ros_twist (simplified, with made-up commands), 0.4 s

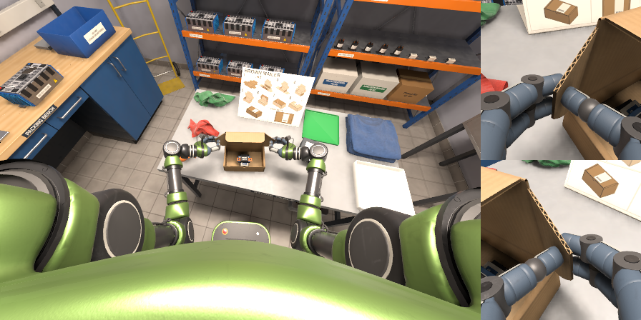R 571 -135 155, 72 54 -44, 60 -80 1, 0, tips 0 -6 143, 12 6 146, -12 12 145. L 560 160 154, 75 -49 -44, -54 -84 0, 0, tips 0 8 143, 12 -4 145, -12 -10 145. Base. Camera 98 4 868, 45 3 -89, 6 -100 0

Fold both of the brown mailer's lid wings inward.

right_twist: {linear: {x: -0.068, y: 0.059, z: -0.006}, angular: {x: 0.00, y: -0.01, z: -0.60}}
right_gripper: {position: 0.001}
right_thumb: {thumb_x: 0.000, thumb_y: 0.000, thumb_z: 0.000}
right_index: {index_x: 0.000, index_y: -0.002, index_z: -0.002}
right_middle: {middle_x: 0.000, middle_y: 0.000, middle_z: 0.000}
left_twist: {linear: {x: -0.062, y: -0.066, z: -0.007}, angular: {x: 0.00, y: -0.01, z: 0.60}}
left_gripper: {position: 0.000}
left_thumb: {thumb_x: 0.000, thumb_y: 0.000, thumb_z: 0.003}
left_index: {index_x: 0.000, index_y: 0.000, index_z: 0.000}
left_middle: {middle_x: 0.000, middle_y: 0.000, middle_z: 0.000}
cmd_vel: {linear: {x: 0.000, y: 0.000}, angular: {z: 0.000}}
